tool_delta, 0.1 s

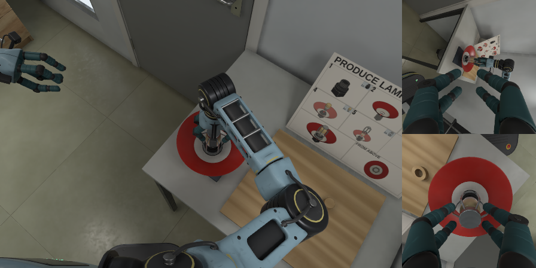R 34 805 352, 1 100 -2, -100 1 8, 47, tips 19 -31 131, 19 32 131, -19 32 131, -19 -32 131. L -369 646 435, 86 51 -3, 51 -86 0, 26, tips 18 21 131, 19 -21 131, -19 -21 131, -19 21 131. Base. Camera 981, 0 92 40, 100 1 0

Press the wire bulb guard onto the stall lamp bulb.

R502497476500500500499t500500500i500499500m500499500r500500500 L500500500500500500499t500500500i500501500m500500500r500500500 B500500500
